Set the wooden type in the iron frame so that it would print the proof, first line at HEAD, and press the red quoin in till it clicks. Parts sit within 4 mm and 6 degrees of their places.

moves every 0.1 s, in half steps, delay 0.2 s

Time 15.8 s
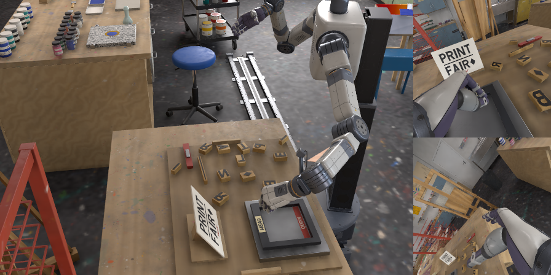C535 R542676723474514405411535530096t515488623i521606624m504606625r487607622l472604602e606730798 L547745510492592537599504511000t515461625i517450625m506457573r491460565l479461558e621709558

Lr500500501
hold
hold
hold
hold
Lt500497499
hold
hold
Lt500496499
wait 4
Li500498500
Lt500497499
hold
hold
Lt500496499
Li500499500
hold
hold
Li500498500
Lt500497499
L499492503t500500499i499495501
L500478507498500501500t500515501i498480503
L500464523491502508500t500530500i498464502m500500501
L505460549480502517500t500533499i498464499l500500501
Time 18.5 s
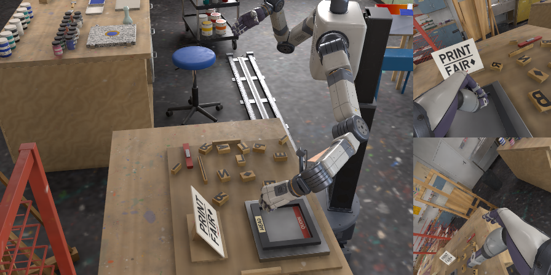C535 R542676723474514405411535530096t515488623i521606624m504606625r487607622l472604602e606730798 L547744511492593537599504511000t514463625i517449625m506457574r490460566l479461559e621709558

L509464579471502525500t500522498i499475497e584570551
L514474602465504531500
L513484619464506532500t500502500
L511492627464508529500
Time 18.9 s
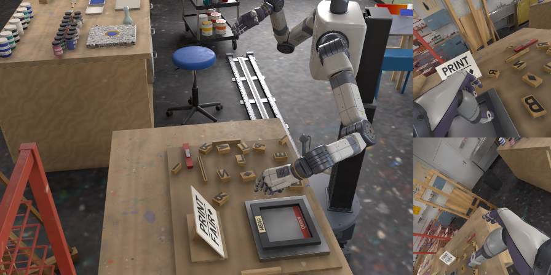C535 R542676723474514405411535530096t515488623i521606624m504606625r487607622l472604602e606730798 L548737521481596523598517508046t515496624i515412626m506457574r490460566l478461560e631717564

L508496634467510523500
L507500635473514514500
L507504635483516506500i500501500
L504508632493516497500
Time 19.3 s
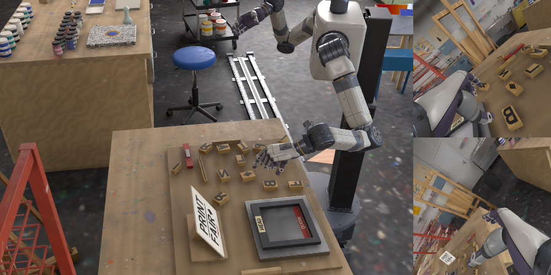C535 R542676723474514405411535530096t515488623i521606624m504606625r487607622l472604602e605730798 L549735546465594500594535496048t515496624i515410625m506457574r490460566l478461560e647733582

L502512631501518487500
L501514627512520478500
L499518623521522470500
L498522617532522464500
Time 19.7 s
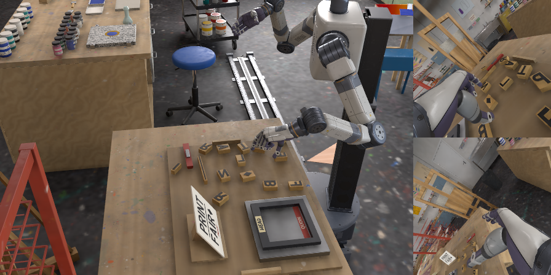C535 R542676723474514405411535530096t515488623i521606624m504606625r487607622l472604602e606730798 L550737572469595500594531484048t515496624i515410625m506457574r490460566l478461560e653737592

L497530608536522459500
L498536591537520461500
L497540570532516468500
L497540549522510479500
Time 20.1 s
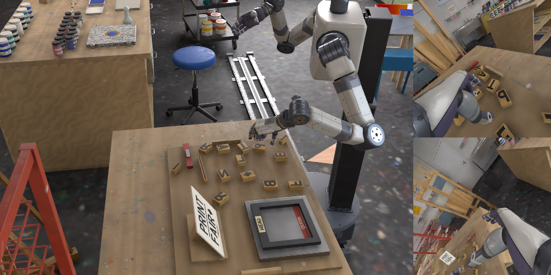C535 R542676723474514405411535530096t515488623i521606624m504606625r487607622l472604602e606730798 L550742596494597523596512475048t515496624i515410625m506457574r490460566l478461560e649735586

L498532527513504490500
L500520512
L502506503502500499500
L500500500
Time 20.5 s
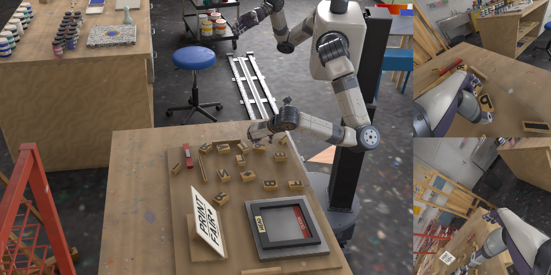C535 R542676723474514405411535530096t515488623i521606624m504606625r487607622l472604602e606730798 L550749605508593536595503470048t515496624i515410625m506457574r490460566l478461560e644735584

hold
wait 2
L502510499t500496500i500505500
L502520499
L502528499t500496500i500505500
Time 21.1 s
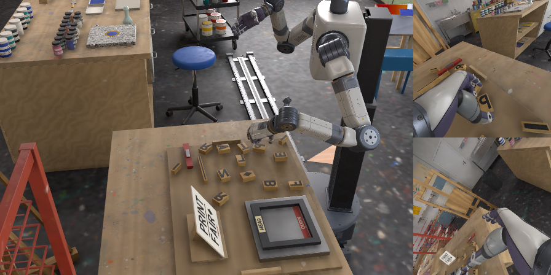C535 R542676723474514405411535530096t515488623i521606624m504606625r487607622l472604602e606730798 L550749606509593536595503470048t515496624i515410625m506457574r490460566l478461560e644735584

L500528500t500496500i500505500
L500526500t500496500i500505500
L500522500t500496500i500505500
Lt500496500i500505500
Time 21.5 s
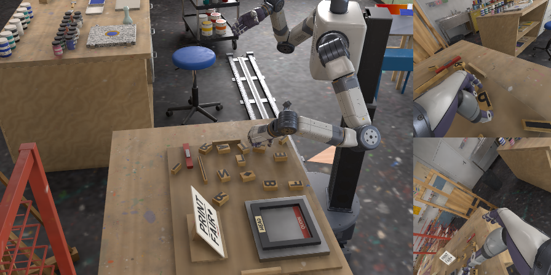C535 R542676723474514405411535530096t515488623i521606624m504606625r487607622l472604602e606730798 L550754606509593537595503470040t515492624i515417625m506457574r490460566l478461560e646736586

Lt500496500i500505500
L500500500t500496500i500505500
Lt500496500i500505500
Lt501497500i501503500l500500499
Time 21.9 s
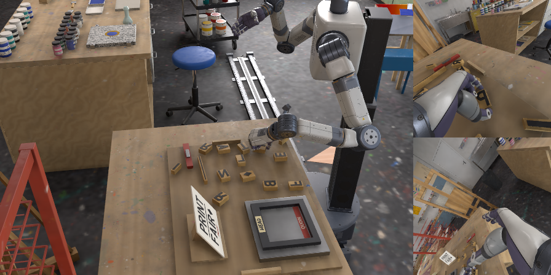C535 R542676723474514405411535530096t515488623i521606624m504606625r487607622l472604602e606730798 L550757606509593536595503470032t514487624i515423625m506457574r490460566l478461560e646737587

Lt501493499i501507499m500500498r500500498l501500498
Lt501489499i501511498m500500497r500500497l501500497
L500492500m500500497r500500497e498504504
L499476498t501487499i501513498m500500497r500500497l500500497
L498454489m500500497r500500497
L499436475500498500500m500500497r500500497l500500498
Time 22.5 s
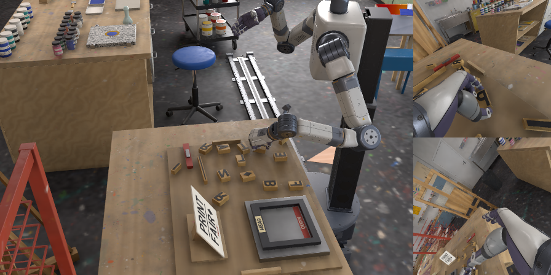C535 R542676723474514405411535530096t515488623i521606624m504606625r487607622l472604602e606730798 L550757605509593536595503470030t515486624i515425625m506457572r490460563l479460557e646737587

L498432452500494500500m500500497r500500497l501499498
L497442424500490500500
L495458402500488500500m500500497r500499497l500499498
L496472392500488500500
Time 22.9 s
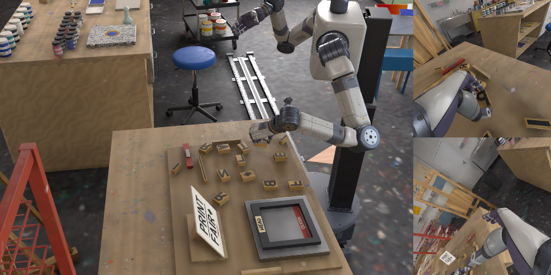C535 R542676723474514405411535530096t515488623i521606624m504606625r487607622l472604602e606730798 L550745601508593536596503471030t515485625i515425625m506456568r490460560l479460554e643734582

L497484389500486500500m500500497l500500498
L497490389500486500500t500487498m500499498r499499499l500499498
L496494387500486500500
L495496390500486500500
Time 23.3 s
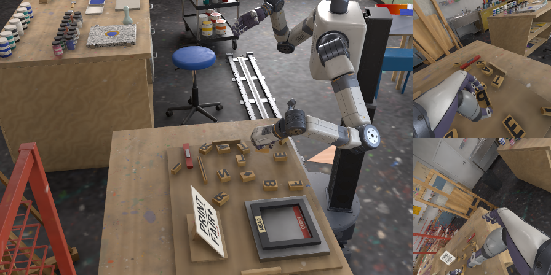C535 R542676723474514405411535530096t515488623i521606624m504606625r487607622l472604602e606730798 L550739580504593537598503480030t515485625i515425625m506456565r491459557l479459552e641730577

L495500390499484498500t501488498m500499499r500498499
L496502387499484498500
L496504387497486499500
L497506389498486501500
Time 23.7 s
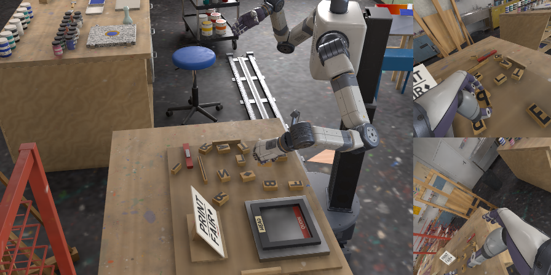C535 R542676723474514405411535530096t515488623i521606624m504606625r487607622l472604602e606730798 L549738558501592538599503490030t514485624i515425625m506455563r490458556l478458551e637726572

L495510390498484501500
L495512390499484498500
L495514394497486499500
L496518403497488499500
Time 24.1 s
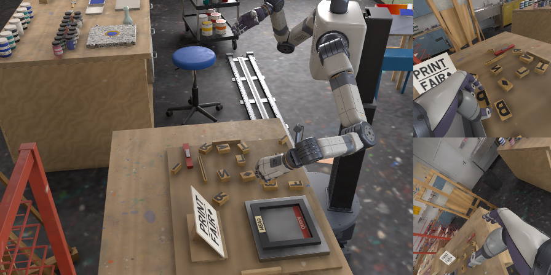C535 R542676723474514405411535530096t515488623i521606624m504606625r487607622l472604602e606730798 L548739535497592538600503500030t515485624i515425625m506455563r490457556l478458551e632720566

L496522422498490501500
L497524446499492498500
L499520468
hold
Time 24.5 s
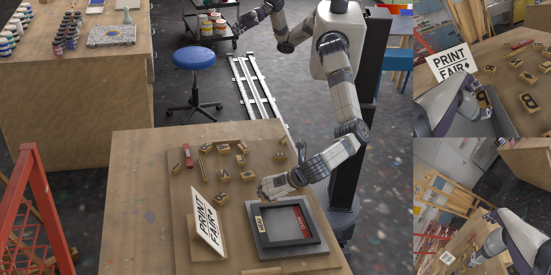C535 R542676723474514405411535530096t515488623i521606624m504606625r487607622l472604602e606730798 L548742516494592538600503509030t515485624i515425625m506455563r490457556l478458551e624713560

L499502498498500501500
hold
hold
L500504500
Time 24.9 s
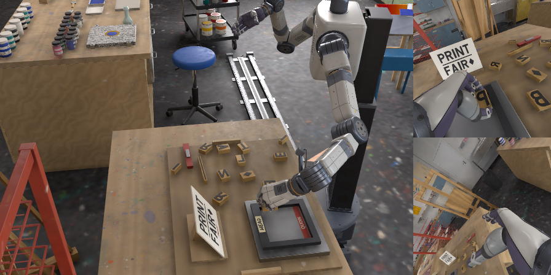C535 R542676723474514405411535530096t515488623i521606624m504606625r487607622l472604602e606730798 L547745512493593537599503511030t515485624i515425625m506455563r490457556l478458551e621711559

L498510501
L498518501
L498520501
L500520500
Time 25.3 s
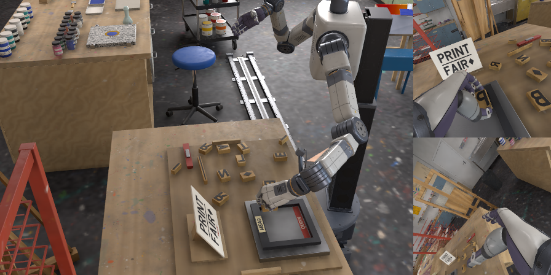C535 R542676723474514405411535530096t515488623i521606624m504606625r487607622l472604602e606730798 L547746512493593537599503511030t515485624i515425625m506455563r490457556l478458551e621712560

L501516502
L502514503499500503500
L502510503500500507500
L502506503498500508500
